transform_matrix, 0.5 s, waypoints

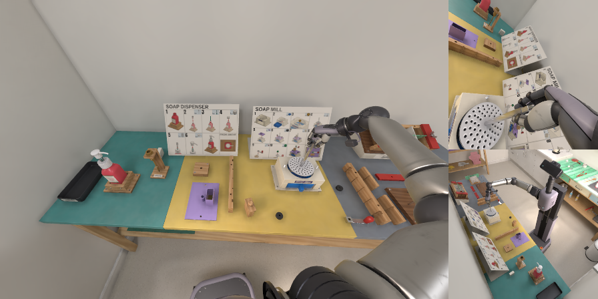R 491 -472 248, 0 1 -100, 86 51 0, 2, tips 13 32 105, 20 50 106, 6 44 105, -9 36 47. Base. Head -12 46. Camera 130 -20 682, 68 -14 -72, -20 -98 0
matrix: -0.511 0.860 0.002 0.491 0.860 0.511 0.005 -0.472 0.003 0.004 -1.000 0.248; gripper: 0.002; thumb: 0.013 0.032 0.105; index: 0.020 0.050 0.106; middle: 0.006 0.044 0.105; ring: -0.009 0.036 0.047
base: 0.000 0.000 0.000
head: -0.202 0.800

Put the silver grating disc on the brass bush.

matrix: -0.511 0.860 0.001 0.494 0.860 0.511 0.005 -0.478 0.003 0.004 -1.000 0.243; gripper: 0.000; thumb: 0.014 0.042 0.101; index: 0.018 0.041 0.102; middle: 0.006 0.043 0.105
